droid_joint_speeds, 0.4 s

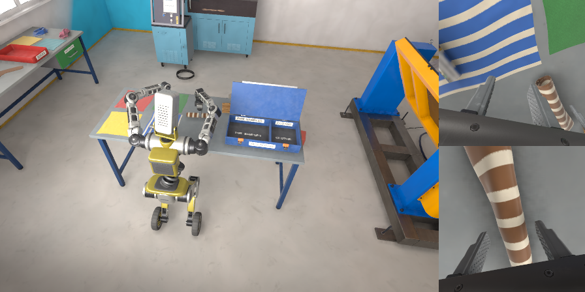R joints 108 13 -114 53 -64 85 120, 576 -115 45, 0 0 -100, -99 -11 0, 69. L joints 128 21 -125 77 -43 76 95, 503 98 123, 0 -17 -99, 81 -57 10, 50. Torso joints 231. Base. Camera -1032 -460 1386, 68 7 -73, 13 -99 2

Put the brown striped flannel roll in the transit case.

[-0.09, 0.03, -0.03, 0.05, -0.05, -0.11, 0.01, 0.37, 0.00, 0.00, 0.00, 0.00, 0.00, 0.00, 0.00, 0.55, 0.000, 0.000, 0.000, 0.000]
